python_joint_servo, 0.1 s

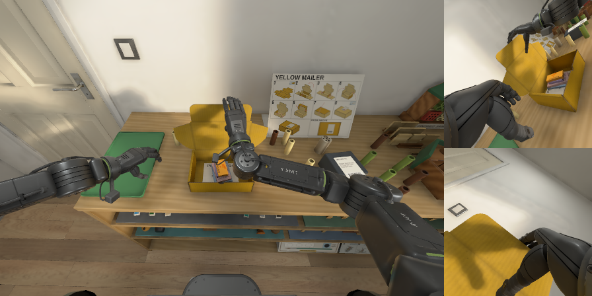R joints 53 30 -78 110 -46 -65 93, 592 -15 264, 90 16 -41, 40 7 91, 81, tips 13 -11 103, 18 89 104, 4 90 105, -10 90 102, -24 88 86. L joints 84 86 -107 133 36 -21 44, 439 226 173, 28 -19 -94, -77 53 -34, 52, tips 12 -7 105, 18 -71 105, 3 -72 105, -10 -72 102, -23 -73 92. Torso joints 803. Base. Head 0 49. Camera 132 1 620, 66 0 -75, 0 -100 0
right.servo_j([0.923, 0.528, -1.361, 1.916, -0.796, -1.133, 1.623])
right.gripper.move(0.081)
right.move_thumb(0.013, -0.011, 0.103)
right.move_index(0.018, 0.089, 0.104)
right.move_middle(0.004, 0.090, 0.105)
right.move_ring(-0.010, 0.090, 0.102)
right.move_little(-0.024, 0.088, 0.086)
left.servo_j([1.465, 1.496, -1.876, 2.320, 0.622, -0.373, 0.766])
left.gripper.move(0.052)
left.move_thumb(0.012, -0.007, 0.105)
left.move_index(0.018, -0.071, 0.105)
left.move_middle(0.003, -0.072, 0.105)
left.move_ring(-0.010, -0.072, 0.102)
left.move_little(-0.023, -0.073, 0.092)
torso.move(0.803)
base.move(0.000, 0.000, 0.000)
head.move(-0.002, 0.850)

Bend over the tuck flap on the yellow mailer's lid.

right.servo_j([0.921, 0.535, -1.360, 1.922, -0.795, -1.132, 1.624])
right.move_index(0.017, 0.088, 0.104)
right.move_ring(-0.010, 0.089, 0.102)
right.move_little(-0.024, 0.087, 0.086)
left.servo_j([1.464, 1.487, -1.872, 2.319, 0.613, -0.379, 0.779])
left.gripper.move(0.053)
left.move_thumb(0.012, -0.006, 0.105)
left.move_index(0.017, -0.072, 0.105)
head.move(-0.003, 0.847)
